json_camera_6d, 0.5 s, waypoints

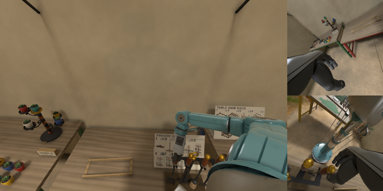R 190 323 652, 8 73 68, -42 64 -64, 35, tips 15 22 124, 21 71 125, 4 72 125. L -373 770 137, 0 84 54, 65 41 -64, 49, tips 15 -15 124, 21 -79 126, 4 -79 125. Base. Head -41 33. Camera 1705, 0 -84 -54
{"right": {"position": [0.190, 0.323, 0.652], "rotation": [0.906, 0.230, -0.355, -0.416, 0.642, -0.644], "gripper": 0.035, "thumb": [0.015, 0.022, 0.124], "index": [0.021, 0.071, 0.125], "middle": [0.004, 0.072, 0.125]}, "left": {"position": [-0.373, 0.770, 0.137], "rotation": [0.758, -0.354, 0.547, 0.652, 0.409, -0.639], "gripper": 0.049, "thumb": [0.015, -0.015, 0.124], "index": [0.021, -0.079, 0.126], "middle": [0.004, -0.079, 0.125]}, "base": [0.000, 0.000, 0.000], "head": [-0.707, 0.568]}

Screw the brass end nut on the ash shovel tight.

{"right": {"position": [0.190, 0.329, 0.656], "rotation": [0.999, -0.025, 0.043, 0.049, 0.685, -0.727], "gripper": 0.023, "thumb": [0.015, 0.028, 0.124], "index": [0.021, 0.066, 0.125], "middle": [0.004, 0.065, 0.125]}, "left": {"position": [-0.373, 0.770, 0.137], "rotation": [0.758, -0.354, 0.549, 0.653, 0.409, -0.638], "gripper": 0.049, "thumb": [0.015, -0.014, 0.124], "index": [0.021, -0.079, 0.126], "middle": [0.004, -0.079, 0.125]}, "base": [-0.001, 0.000, 0.000], "head": [-0.694, 0.568]}
